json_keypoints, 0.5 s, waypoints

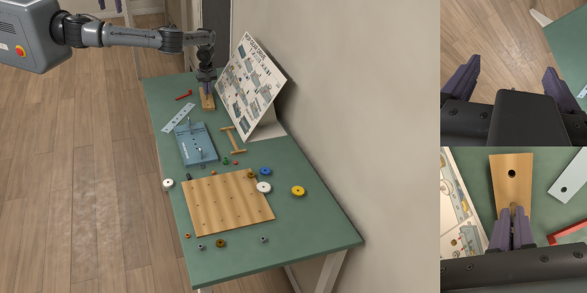R 466 -555 68, 0 0 -100, -66 75 0, 9. L 530 20 372, 0 0 -100, 0 -100 0, 94. Base. Camera -939 -1300 1067, 69 33 -65, 43 -90 0
{"right": {"points": [465.4, -554.8, 188.3, 475.1, -565.8, 68.4, 456.2, -544.4, 68.3]}, "left": {"points": [529.6, 20.0, 491.8, 529.6, -37.0, 371.8, 529.6, 77.0, 371.8]}, "base": [0.0, 0.0, 0.000]}

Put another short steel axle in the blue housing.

{"right": {"points": [388.5, -580.3, 238.3, 395.8, -588.1, 118.4, 382.6, -573.1, 118.3]}, "left": {"points": [529.5, 19.5, 490.6, 529.6, -37.6, 370.6, 529.6, 76.4, 370.6]}, "base": [-0.1, 0.0, 0.000]}
